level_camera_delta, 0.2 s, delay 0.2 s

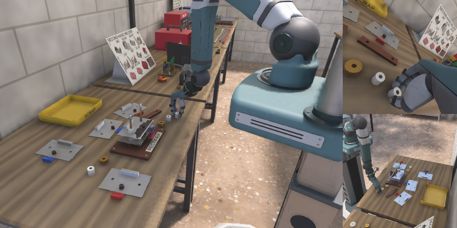R 39 529 953, 0 100 0, -61 0 79, 15, tips 14 30 124, 24 60 125, 7 61 126. Base. Camera 552, 1 49 87, 100 -2 0

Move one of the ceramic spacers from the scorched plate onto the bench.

R500500500500500500515t500491500i500509500m500510500 B500500500
